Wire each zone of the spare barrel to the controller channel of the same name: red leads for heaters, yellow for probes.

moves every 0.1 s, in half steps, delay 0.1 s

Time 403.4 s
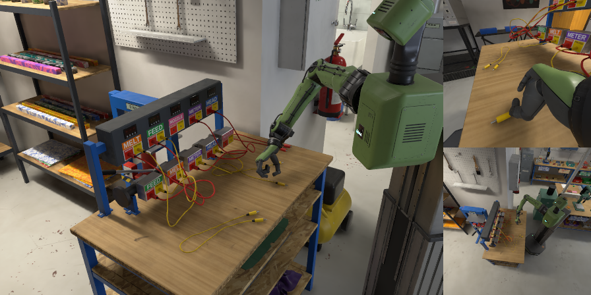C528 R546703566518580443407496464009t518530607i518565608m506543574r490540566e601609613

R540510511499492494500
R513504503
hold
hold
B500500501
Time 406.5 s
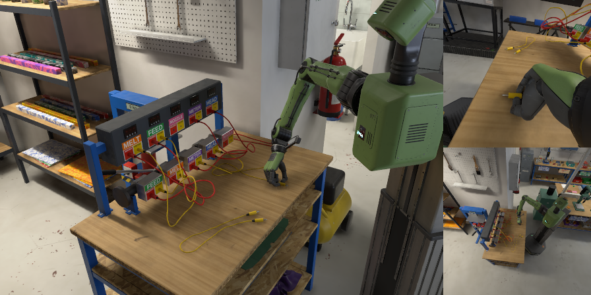C528 R556712565527590466424498435002t517533607i518558608m506543574r490540566e591606611

Rt501510494i502490494m501500497r500500497
Rt502514492i503487492
R498498499t501513493m500500497r500500497
R494492495497496498500t501514493i503486492m500500497r500500497
R486482492495494496500t500512495i502488494m500500497
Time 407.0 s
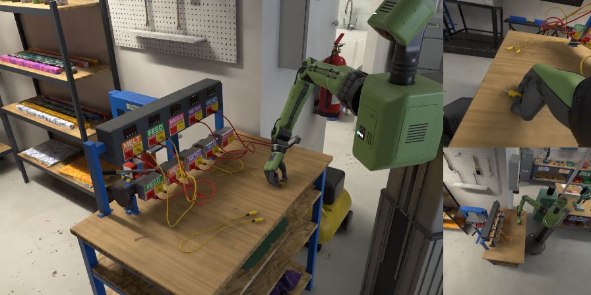C528 R556712565527590466424498435000t518535605i519557607m506543571r490540562e591606611

R479476488495494496500t500507497i502492496m500500497r500500497
R473476486495496496500t500505497i500494496m500500497r500501497
R474480487m500500497
R480484490i499494497m500500497r500501498
R489492494498500499500r500501498
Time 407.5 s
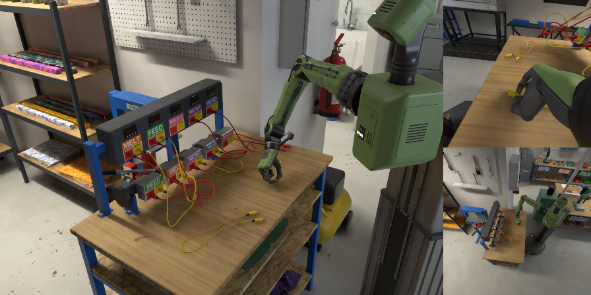C528 R551707562531588464426498432000t518535606i520556607m507543566r490541558e584603610

Rm500501498
hold
Rt500506497m500501499r500502499
Rt500507497i501493496m500501499 B500500499
Rt500508497i501491496 B500500490
B500500476
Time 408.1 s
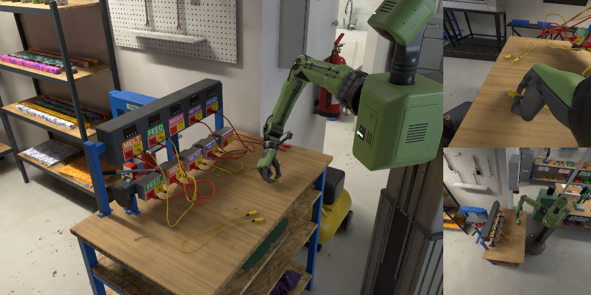C528 R550705562531588463426498432001t518535606i519556608m507545563r490543555e583602610

Rt501509496i502491495 B500500467
B500500473
hold
hold
hold
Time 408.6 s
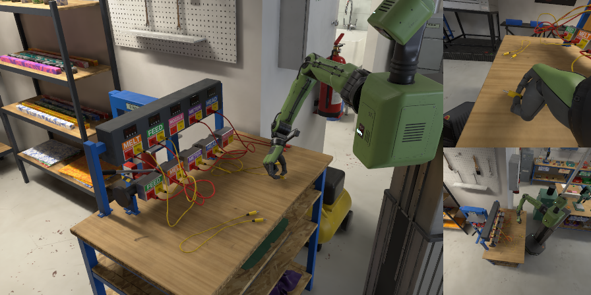C528 R556705568528588461421497438001t518535606i519556608m507545563r490544555e593602613

hold
hold
hold
hold
hold
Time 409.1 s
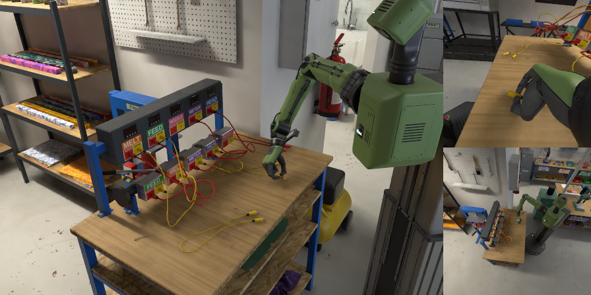C528 R556705568528588461421498438001t518535606i519556608m507545563r490544555e592602613

R465492493505508507500t501511495i502489493
R430484489510518513500t501514493i502486491
R409480487516528518500t501515492i503486490
R403480491520538520500t502517490i504484488
R410478495520546520500t502519488i504481486
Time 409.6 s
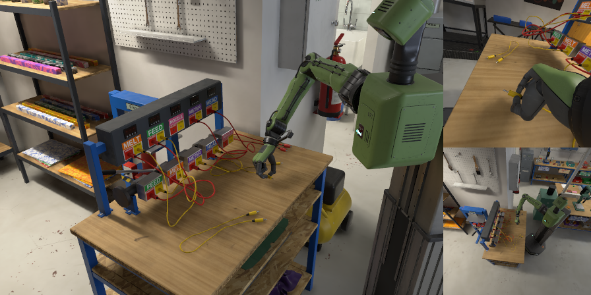C528 R543703566517592464415495447000t518535606i519556608m507545563r490544555e592602613

R422476502520548520500t502522486i505480484
R431472510518550519500t503524484i506478482
R439466516515552520500i506477481
R444462520511554519500
R452456523508554519500
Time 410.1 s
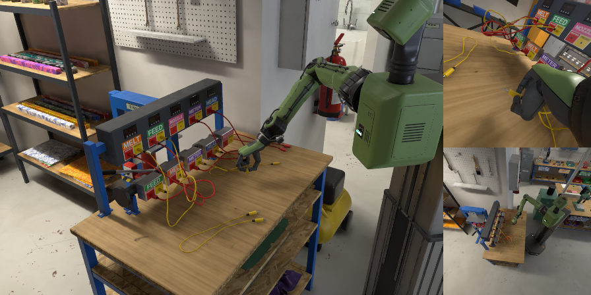C528 R520695569486597481402484491000t518536606i519556608m507545563r490544555e598607614

R458454528506554518500
R464450533505554516500
R469450537502554517500
R472450539499554517500
R478452541498554516500
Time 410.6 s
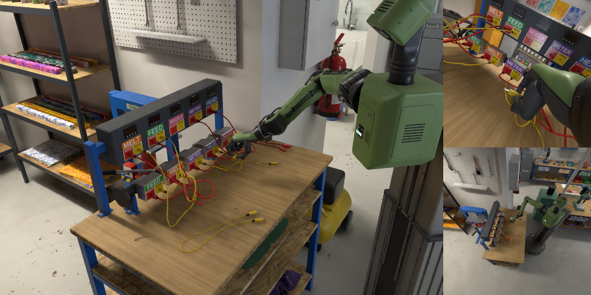C528 R509682578465594497413469537000t518536606i519556608m507545563r490544555e604618612

R480452545496554515500
R483454548495554513500
R485456549493554512500
R486458550491554511500
R486460550489554511500
